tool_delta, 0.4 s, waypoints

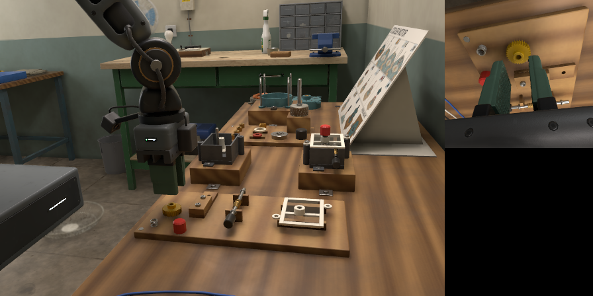R -97 243 580, 1 100 0, 24 0 97, 24. Base. Camera 308, -2 31 95, 100 5 0

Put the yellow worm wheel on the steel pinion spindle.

R500500530500501501500 B500500500
